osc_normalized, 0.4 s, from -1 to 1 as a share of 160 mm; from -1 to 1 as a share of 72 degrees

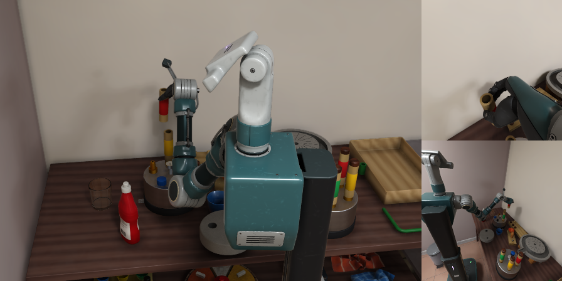R 319 -696 1184, 66 -42 -62, -53 -85 0, 25, tips 15 26 124, 24 66 125, 7 65 125, -10 42 56, -22 41 51. Base. Camera 128 1001 2010, 1 -86 -51, -100 -2 1

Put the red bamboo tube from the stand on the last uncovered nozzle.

[0.170, 0.489, -0.105, -0.001, 0.007, -0.063, 0.80, 0.000, 0.000, 0.000, 0.000, 0.000, 0.000, 0.000, 0.000, 0.000, 0.000, 0.000, 0.000, 0.000, 0.000, 0.000, 0.000, 0.000, 0.000]
